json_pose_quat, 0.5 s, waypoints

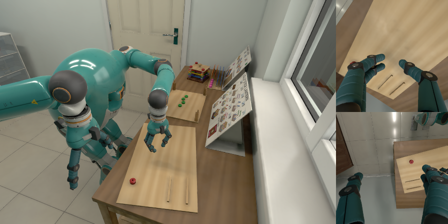R 365 -471 251, 0 0 -100, 0 100 0, 126, tips 0 -75 146, 12 74 147, -12 74 147. L 464 -207 95, 0 -1 -100, 69 73 0, 30, tips 0 24 145, 12 -23 147, -12 -23 146. Base. Camera 667 -733 666, -24 78 -57, 95 31 3
{"right": {"position": [0.365, -0.471, 0.251], "rotation": [0.000, 0.001, 1.000, 0.000], "gripper": 0.126, "thumb": [0.000, -0.075, 0.146], "index": [0.012, 0.074, 0.147], "middle": [-0.012, 0.074, 0.147]}, "left": {"position": [0.464, -0.207, 0.095], "rotation": [0.001, 0.370, 0.929, -0.003], "gripper": 0.030, "thumb": [0.000, 0.024, 0.145], "index": [0.012, -0.023, 0.147], "middle": [-0.012, -0.023, 0.146]}, "base": [0.000, 0.000, 0.000]}

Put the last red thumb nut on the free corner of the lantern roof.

{"left": {"position": [0.465, -0.207, 0.095], "rotation": [0.002, 0.371, 0.929, -0.004], "thumb": [0.000, 0.023, 0.145]}, "base": [-0.007, -0.029, -0.051]}
